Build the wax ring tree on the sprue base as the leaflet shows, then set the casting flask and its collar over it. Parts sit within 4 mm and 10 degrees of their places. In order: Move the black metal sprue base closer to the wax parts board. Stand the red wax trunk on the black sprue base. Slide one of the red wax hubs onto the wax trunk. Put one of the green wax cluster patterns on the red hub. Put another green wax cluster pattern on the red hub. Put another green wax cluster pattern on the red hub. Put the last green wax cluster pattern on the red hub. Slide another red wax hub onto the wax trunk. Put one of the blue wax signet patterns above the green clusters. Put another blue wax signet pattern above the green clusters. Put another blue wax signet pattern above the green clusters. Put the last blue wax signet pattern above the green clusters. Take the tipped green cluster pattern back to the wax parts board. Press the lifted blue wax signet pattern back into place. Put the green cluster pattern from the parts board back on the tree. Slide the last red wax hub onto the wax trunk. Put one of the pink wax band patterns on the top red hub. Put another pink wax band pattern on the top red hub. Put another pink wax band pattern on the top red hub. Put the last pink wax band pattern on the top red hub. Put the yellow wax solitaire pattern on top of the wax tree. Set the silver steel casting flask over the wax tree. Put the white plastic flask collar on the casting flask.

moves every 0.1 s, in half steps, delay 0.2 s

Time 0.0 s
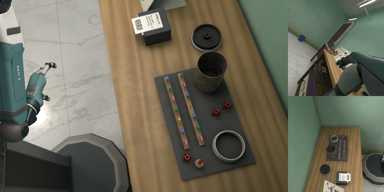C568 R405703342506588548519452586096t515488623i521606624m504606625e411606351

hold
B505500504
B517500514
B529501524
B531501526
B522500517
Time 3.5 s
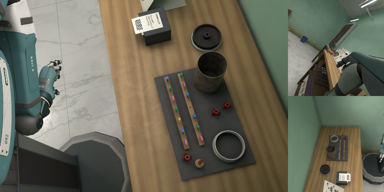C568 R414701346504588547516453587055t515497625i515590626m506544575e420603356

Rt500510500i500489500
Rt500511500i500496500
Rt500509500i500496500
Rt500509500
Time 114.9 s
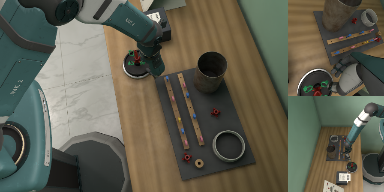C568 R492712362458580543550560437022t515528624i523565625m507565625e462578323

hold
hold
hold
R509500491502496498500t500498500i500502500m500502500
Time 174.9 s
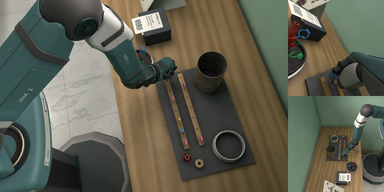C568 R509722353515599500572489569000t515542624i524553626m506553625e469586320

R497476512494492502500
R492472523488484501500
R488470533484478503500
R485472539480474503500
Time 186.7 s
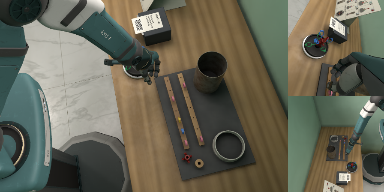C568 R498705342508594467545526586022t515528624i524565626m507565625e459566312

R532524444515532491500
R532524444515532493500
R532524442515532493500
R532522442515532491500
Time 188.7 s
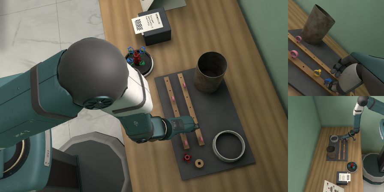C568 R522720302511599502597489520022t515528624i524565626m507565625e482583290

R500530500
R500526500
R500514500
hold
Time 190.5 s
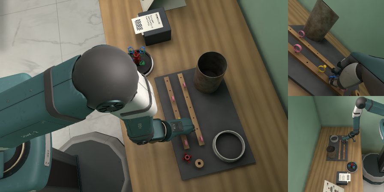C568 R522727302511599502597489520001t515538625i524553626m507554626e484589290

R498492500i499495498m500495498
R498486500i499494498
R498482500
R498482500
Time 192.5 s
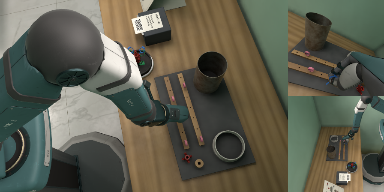C568 R511714317483595525598520491000t515541623i525550626m507552624e473573296

R472492558508524527500
R471494562506524527500
R469494566504526526500t502506499i498494498m500498500
R469494570500526526500
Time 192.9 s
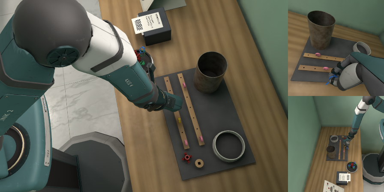C568 R504713329470589535588540475000t515541623i525550626m507552624e469572303

R469494572498526526500
R469496572496528524500
R471496570494528524500
R473498568490528521500
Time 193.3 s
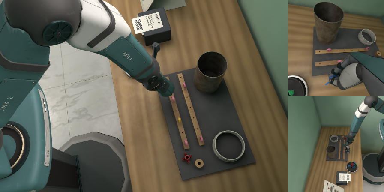C568 R496711346461582542570556456000t515541624i525550626m507552625e465572312

R473498566489528519500
R476500560489526515500
R478504551491520511500
R483508537493512508500
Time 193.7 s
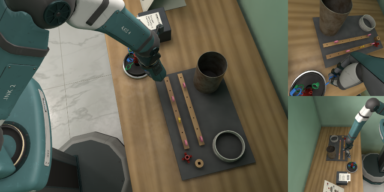C568 R491711358459580544553560441000t515541624i525551626m507552625e461575321

R488510525496506504500
Rt502505499
R500502504t502503499i498495498m499499499
hold
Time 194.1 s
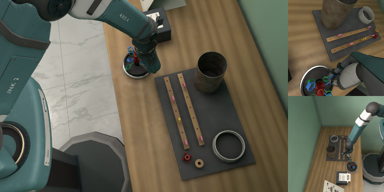C568 R488713365459580544548560435000t515540624i525550626m507552625e460578325

R500500498
R502500498500498500500
R506500500502490500500
R510500501502482500500
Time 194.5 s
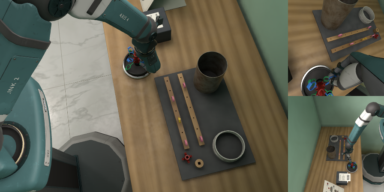C568 R489713364459580543548560436000t515540624i524550626m506552625e460579325

R506502500502486500500
hold
R500500500500498500500
hold
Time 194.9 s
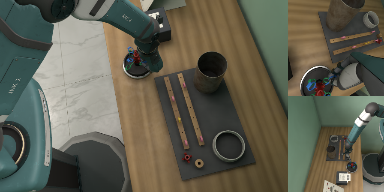C568 R490713365455580540554560441000t515540624i524550626m506552625e461579325

hold
R498502504
R496506506
R496506506
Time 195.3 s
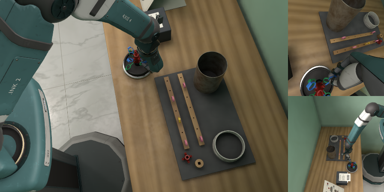C568 R490713365455580540554560441000t515540624i524550626m506552625e461580325

R498506502
R498504498500498500500
R498504498
R498504500
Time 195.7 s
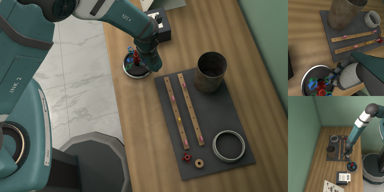C568 R489714365455580540554560441000t515540624i524550626m506552625e461580326

R498502502
R498502502
R498502502
hold
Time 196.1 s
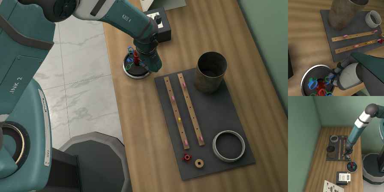C568 R488715366454580540554560441000t515540624i524550626m506552625e461581326

hold
R500500500
hold
Rt500497500i500499500m500499500
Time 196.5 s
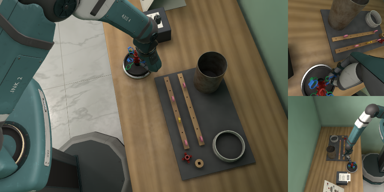C568 R488715366454580540554560441000t515540624i524550626m506552625e460581326

Ri500499500m500499500
Rt501498500i500499500m500500499
Rt501497500m500501500
Rt501496500m500501500
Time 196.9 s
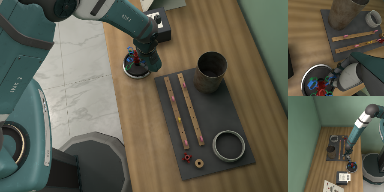C568 R488715366454580540554560441000t515537624i525551626m506552625e461581326

Rt501495501
Rt500494501
Rt500498501
Rt499501500
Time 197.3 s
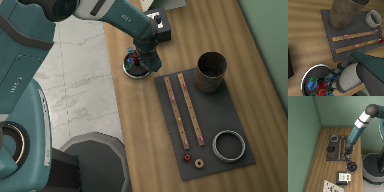C568 R488715366454580540554560441004t516532625i524550626m506552625e460581326

Rt499503499i500501500
Rt499503499
Ri500501500
Rt500502500
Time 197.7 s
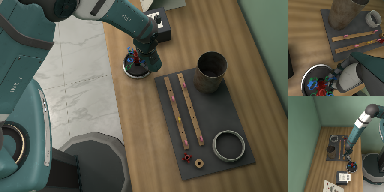C568 R488715366454580540554560441002t515534624i524548625m506552625e460581326

Rt501503500
hold
Rt501504500
R498500502500498500500t502504500
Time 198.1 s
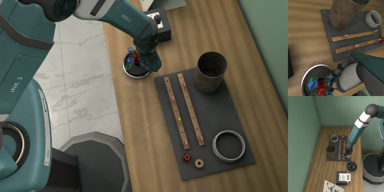C568 R488715366454580540554560441001t515534625i523548625m506552625e460581326

R496500506500496500500
R496502506t502502500
R496502506500498500500t501501499
R496504506t501499499
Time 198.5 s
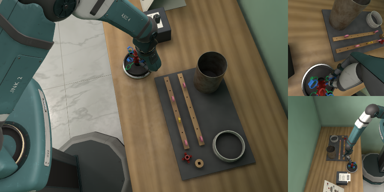C568 R488715367454580539555560442000t515536625i524548625m506552625e460581327

R496504504500498500500
hold
Rt501501500i500499500
Rt501503500
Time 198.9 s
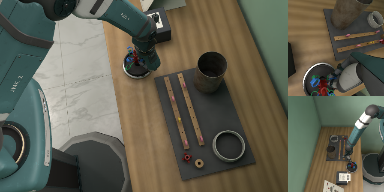C568 R487716367453580538556560443001t515534624i523548625m506552625e460582327

Rt502504500
Rt502504500
hold
Rt501501500
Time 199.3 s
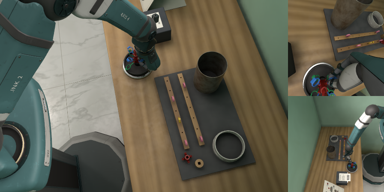C568 R487716367453580538556560443000t516536625i524548625m506552625e460582327

Rt500494500i500502500m499502500
Rt501496500i500503501
Rt502497500
Rt501495500i500503501
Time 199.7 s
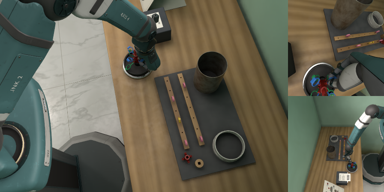C568 R487716367453580538556560443005t516533625i524551626m505554625e460582327

Rt499495500i500503501m499500501
Rt498494500
Rt498497500i500503501
Rt499499500i500503501
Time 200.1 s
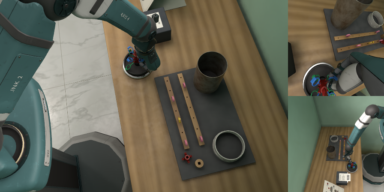C568 R487716367453580538556560443012t516527625i524554627m504554626e460582327

Ri499503501
hold
Ri499503501
hold
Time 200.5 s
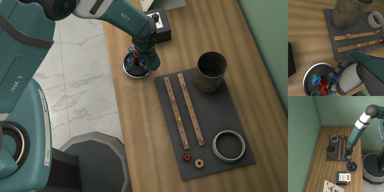C568 R487716367453580538556560443013t515527625i523556627m504554626e460582327

Ri499503501
Rt500501500
hold
hold
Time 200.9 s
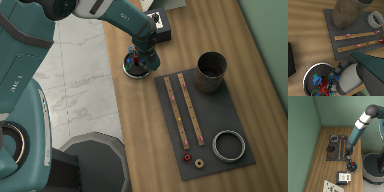C568 R487716367453580538556560443014t515527625i522558628m504554626e460582327

R502498496i502506498m502511500
R504496494500502500500i503510498
R507490490500504500500i503511497
R511484489500504500500i501505499
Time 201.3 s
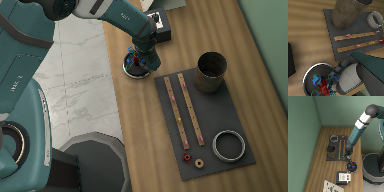C568 R487715367453580539556560443019t515528625i523562626m505562626e460581327

R513478485500504500500i499499500
R515474483500506500500
R515472483500506500500
R511468487500504500500i500499500
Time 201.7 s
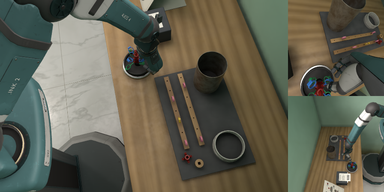C568 R490711364455580540554560441023t515528625i524566626m506565626e460578324

R509468489
R507472492500502500500
R504484496
hold
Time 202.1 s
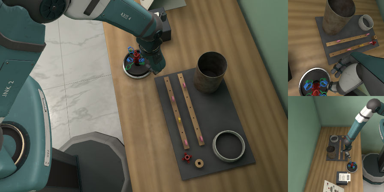C568 R492705361456580541552560440022t515528625i524565626m506565626e459573320

hold
R500500500
Rt500502500i500499500m500499500
R496500506500494500500t500506499i500497500m500497499
R491500513500486500500t500502500i500499500m500499500
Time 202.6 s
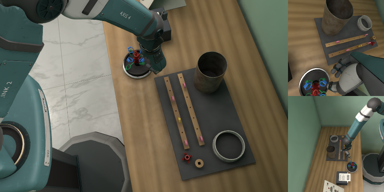C568 R493704361456580541552560440021t515529625i524565626m506565626e459573320

R491500519500474500500i500499500m500499500
R493498520502466500500t500499500
R493498518502464500500
R493500518502464500500
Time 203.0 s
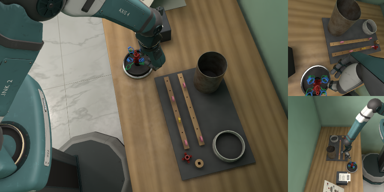C568 R490704365449579534562561450018t515530625i524563626m506563626e458574322

R495500516502462502500
R495500516500462502500
R495498516502464500500
R495498514502464500500
